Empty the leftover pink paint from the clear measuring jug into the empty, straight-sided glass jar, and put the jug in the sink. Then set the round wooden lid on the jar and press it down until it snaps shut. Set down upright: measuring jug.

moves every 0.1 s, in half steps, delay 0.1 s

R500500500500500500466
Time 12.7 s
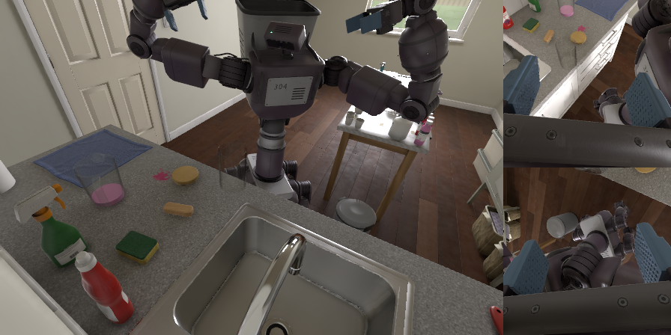C537 R453527470533587463406535500094e394552523 L577522455407536492497514599094e658584461

R498504498502500500500
R497512491504500501500
R493528482510500502500
R489544472515500505500
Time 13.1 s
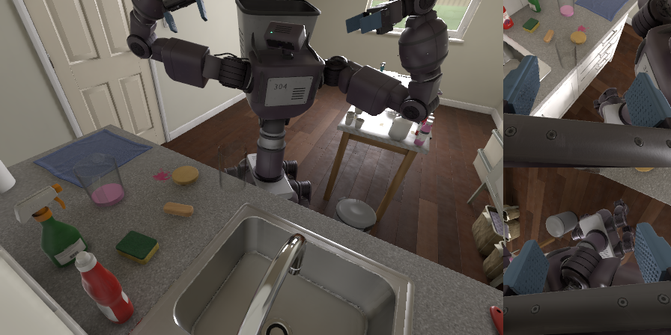C537 R453529469532588465406535500090e394552523 L577522455407536492497514599094e658584461

R480562462523500508500
R474576453527498509500
R467584447528496511500e499496492
R459586446528496513500e499494486
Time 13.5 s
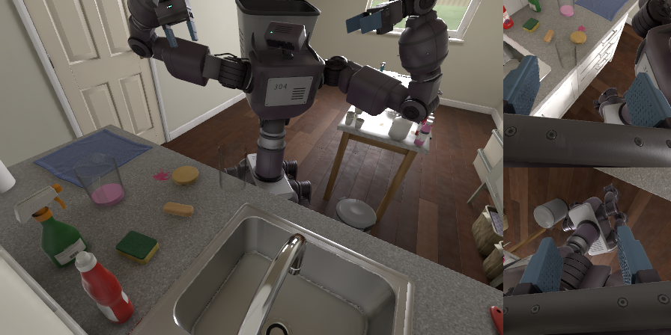C537 R449542461528594480405530505060e395552524 L577522455407536492497514599094e658584461

R454586449528494515500e499490482
R450586450528492515500e500486480
R446584452525488517500e501484474
R439582453523486518500e499486469
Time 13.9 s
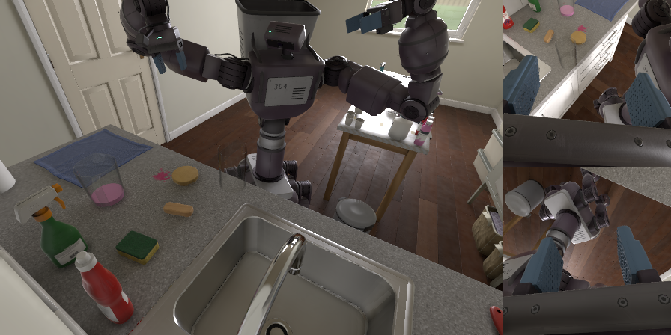C537 R439560451519598501402519505060e394550521 L577522455407536492497514599094e658584461

R435580454521484518500e500488465
R435576454519484518500e499488459
R434576451519482518500e499490449
R435574446519480518500
